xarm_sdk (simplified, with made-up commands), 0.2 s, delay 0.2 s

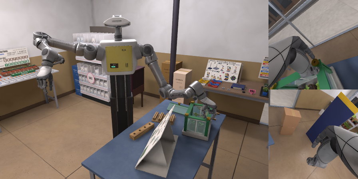R 521 -454 440, 0 0 -100, 98 -21 0, 21, tips 14 24 134, 17 77 136, 7 47 80, -11 43 71. L 554 605 189, 0 1 -100, -46 -89 0, 17, tips 15 -27 134, 16 -74 135, 7 -47 79, -11 -44 71. Base. Camera 1614 -1 851, -93 7 -37, 9 100 -2
right.set_servo_cartesian([520.6, -453.6, 440.2, 179.8, 0.1, 77.9])
right.set_gripper_position(175)
right.move_thumb(14.3, 24.4, 134.1)
right.move_index(16.8, 77.0, 135.5)
right.move_middle(6.9, 46.8, 80.3)
right.move_ring(-10.7, 43.4, 71.4)
left.set_servo_cartesian([553.5, 605.5, 188.8, -179.8, 0.2, -27.5])
left.set_gripper_position(140)
left.move_thumb(14.7, -27.5, 134.4)
left.move_index(16.5, -74.4, 135.0)
left.move_middle(6.7, -47.2, 79.5)
left.move_ring(-10.6, -43.6, 70.9)
base.move(0.0, 0.0, 0.0)

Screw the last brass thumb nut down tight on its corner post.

right.set_servo_cartesian([521.3, -453.8, 439.8, 179.8, 0.0, 77.8])
right.set_gripper_position(173)
right.move_thumb(13.9, 24.1, 134.1)
right.move_index(16.4, 77.3, 135.5)
right.move_middle(6.7, 46.9, 80.1)
left.set_servo_cartesian([553.6, 607.9, 184.9, -179.8, 0.4, -28.0])
left.set_gripper_position(96)
left.move_thumb(15.7, -33.5, 134.4)
left.move_index(16.5, -71.4, 136.0)
left.move_middle(6.7, -47.4, 79.7)
left.move_ring(-10.6, -44.0, 70.5)
base.move(0.1, 0.0, 0.0)
